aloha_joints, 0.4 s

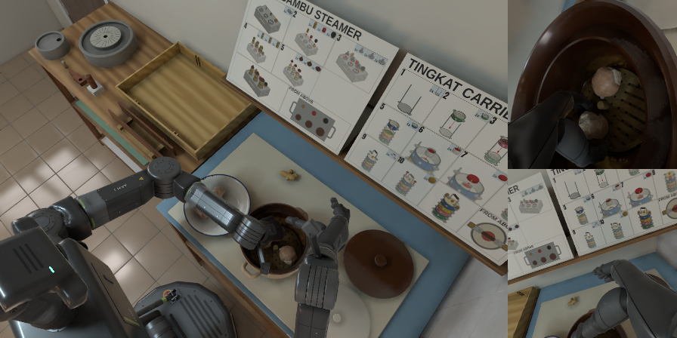R joints 66 31 -18 106 59 -92 77, 546 -146 381, 16 78 -61, 96 -27 -10, 96, tips 15 -12 123, 21 106 124, 4 106 125, -13 107 122, -28 104 102. L joints 73 6 -81 85 45 -92 54, 478 -44 49, -18 28 -94, -93 28 26, 57, tips 14 -11 124, 24 -82 125, 6 -85 125, -10 -42 58, -22 -40 53. Torso joints 278. Base. Camera 271 -315 1140, 28 40 -87, 78 -62 -4
[1.274, 0.104, -1.422, 1.491, 0.785, -1.599, 0.935, 0.59, 0.014, -0.011, 0.124, 0.024, -0.082, 0.125, 0.006, -0.085, 0.125, -0.010, -0.042, 0.058, -0.022, -0.040, 0.053, 1.150, 0.538, -0.310, 1.842, 1.022, -1.609, 1.352, 1.00, 0.015, -0.012, 0.123, 0.021, 0.106, 0.124, 0.004, 0.106, 0.125, -0.013, 0.107, 0.122, -0.028, 0.104, 0.102, 0.278, 0.000, 0.000, 0.000]

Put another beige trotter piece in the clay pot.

[1.278, 0.104, -1.418, 1.495, 0.788, -1.605, 0.935, 0.61, 0.014, -0.010, 0.124, 0.024, -0.082, 0.125, 0.006, -0.084, 0.125, -0.010, -0.040, 0.065, -0.021, -0.039, 0.059, 1.150, 0.538, -0.310, 1.842, 1.022, -1.609, 1.352, 1.00, 0.015, -0.012, 0.123, 0.021, 0.106, 0.124, 0.004, 0.106, 0.125, -0.013, 0.107, 0.122, -0.028, 0.104, 0.102, 0.278, 0.000, 0.000, 0.000]
